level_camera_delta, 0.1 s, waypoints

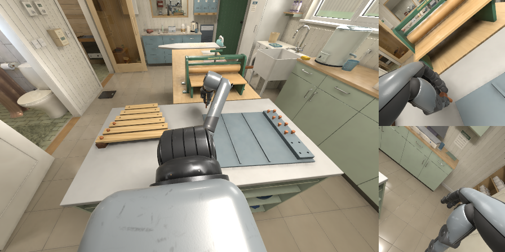R 540 248 -85, 0 100 0, 99 0 12, 96, tips 17 -13 122, 29 106 123, 6 107 125, -18 107 121. L 113 460 680, 1 100 0, 11 0 -99, 8, tips 17 -35 123, 25 -58 124, 6 -60 124, -13 -42 57. Base. Head 83 45. Camera 587, 0 70 71, 100 0 0

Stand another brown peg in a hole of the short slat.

R499500500 L474500505500493500492t502482494i499509497m500509496r500501500 B500500500
